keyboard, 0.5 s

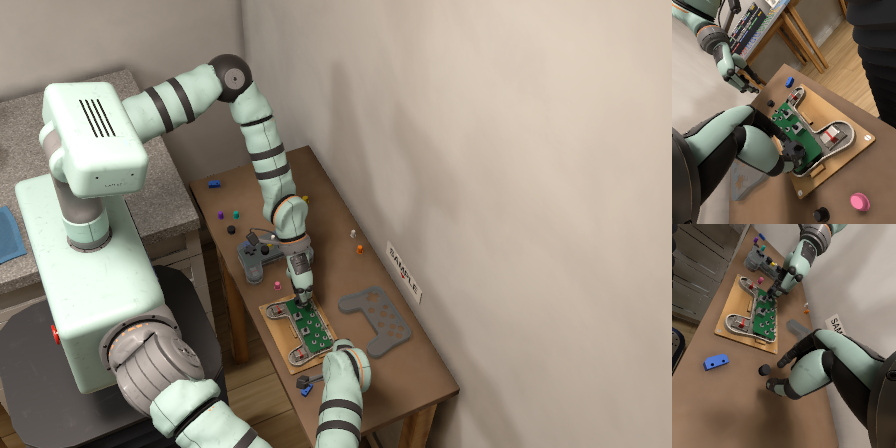R 48 1388 743, 0 100 0, 8 0 100, 10, tips 13 23 104, 13 55 105, 5 37 63. L -36 1403 924, 0 100 0, -43 0 90, 12, tips 13 -22 104, 13 -55 105, 6 -37 53. Base. Camera 1452, 2 78 63, 100 -3 0

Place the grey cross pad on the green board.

L> d2 f4 s2 x12
